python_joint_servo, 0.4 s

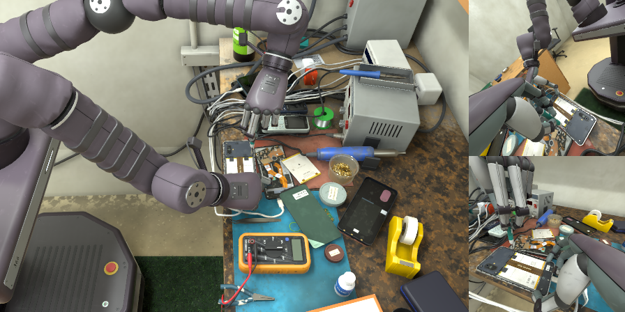R joints -37 47 -28 114 -39 -23 68, 643 12 797, 1 50 -87, 100 1 2, 40, tips 15 3 134, 15 80 135, 7 35 80, -9 32 70, -22 32 62. L joints 2 64 27 36 -3 96 -96, 676 110 880, -7 -6 -100, 40 92 -8, 3, tips 15 -33 139, 24 -49 140, 7 -54 141, -9 -29 61, -22 -33 54. Torso joints 422. Camera 605 -506 1549, 3 63 -78, 100 -4 1
right.servo_j([-0.647, 0.819, -0.497, 1.998, -0.674, -0.394, 1.185])
right.gripper.move(0.040)
right.move_thumb(0.015, 0.003, 0.134)
right.move_index(0.015, 0.080, 0.135)
right.move_middle(0.007, 0.035, 0.080)
right.move_ring(-0.009, 0.032, 0.070)
right.move_little(-0.022, 0.032, 0.062)
left.servo_j([0.038, 1.115, 0.469, 0.630, -0.047, 1.683, -1.676])
left.gripper.move(0.003)
left.move_thumb(0.015, -0.033, 0.139)
left.move_index(0.024, -0.049, 0.140)
left.move_middle(0.007, -0.054, 0.141)
left.move_ring(-0.009, -0.029, 0.061)
left.move_little(-0.022, -0.033, 0.054)
torso.move(0.422)

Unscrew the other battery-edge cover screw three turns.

right.servo_j([-0.639, 0.822, -0.489, 1.993, -0.685, -0.386, 1.193])
right.gripper.move(0.044)
right.move_thumb(0.015, 0.002, 0.134)
right.move_index(0.014, 0.087, 0.135)
right.move_ring(-0.009, 0.032, 0.069)
left.servo_j([0.101, 0.895, 0.379, 1.021, 0.088, 1.264, -1.474])
left.gripper.move(0.000)
left.move_thumb(0.016, -0.041, 0.137)
left.move_index(0.023, -0.046, 0.138)
left.move_middle(0.006, -0.048, 0.138)
left.move_little(-0.022, -0.033, 0.055)
